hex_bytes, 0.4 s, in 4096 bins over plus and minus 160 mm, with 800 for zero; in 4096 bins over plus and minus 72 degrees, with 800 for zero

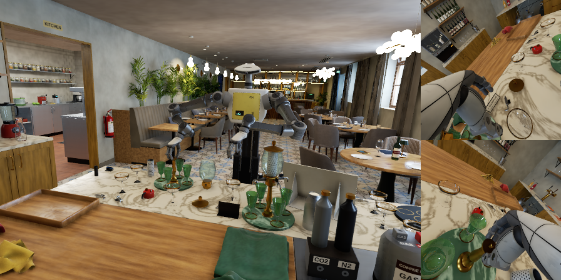R -246 502 1731, 1 100 0, -74 1 -68, 32, tips 14 24 134, 25 71 135, 6 74 134, -11 46 60. L 162 404 1495, 0 100 0, 66 0 75, 77, tips 11 -4 134, 26 -97 136, 7 -98 135, -11 -44 71. Base. Camera 702, 1 21 98, 100 -3 0

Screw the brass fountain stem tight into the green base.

7F78017FE7FF8009D1D598007FF801800800800800800800800800800800800800800800800400800800800800800800800800800800800800800800800
